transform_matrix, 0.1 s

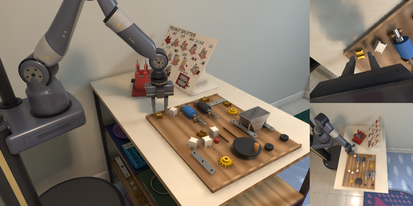R 416 -271 897, 1 0 -100, 82 -57 1, 38. Base. Camera -128 -908 1423, 54 67 -51, 76 -65 -3
matrix: 0.565 0.825 0.007 0.416 0.825 -0.565 -0.002 -0.271 0.003 0.007 -1.000 0.897; gripper: 0.038
base: 0.000 0.000 0.000

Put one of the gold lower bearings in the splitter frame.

matrix: 0.565 0.825 0.007 0.415 0.825 -0.565 -0.001 -0.271 0.003 0.007 -1.000 0.893
